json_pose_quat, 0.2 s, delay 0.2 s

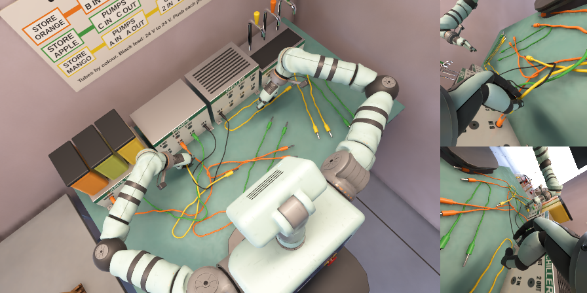R 445 -304 147, 12 1 -99, 1 100 1, 13, tips 15 22 91, 14 57 92, 5 37 62. L 482 61 78, 11 -3 -99, 25 97 0, 5, tips 13 -30 104, 18 -45 105, 3 -50 105. Base. Camera 54 115 1104, 36 -17 -92, -64 -76 -10
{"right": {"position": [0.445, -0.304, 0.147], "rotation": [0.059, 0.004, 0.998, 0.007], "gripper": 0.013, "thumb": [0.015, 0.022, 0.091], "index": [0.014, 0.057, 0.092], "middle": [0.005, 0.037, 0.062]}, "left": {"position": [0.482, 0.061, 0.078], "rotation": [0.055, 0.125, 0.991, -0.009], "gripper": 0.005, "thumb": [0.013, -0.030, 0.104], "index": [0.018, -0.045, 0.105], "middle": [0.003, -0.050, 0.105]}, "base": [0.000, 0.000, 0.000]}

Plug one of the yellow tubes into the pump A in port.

{"right": {"thumb": [0.014, 0.022, 0.091], "index": [0.014, 0.058, 0.092]}, "left": {"position": [0.510, 0.079, 0.055], "rotation": [0.060, 0.032, 0.998, -0.004], "gripper": 0.000, "thumb": [0.014, -0.043, 0.099], "index": [0.017, -0.036, 0.101], "middle": [0.004, -0.045, 0.103]}}
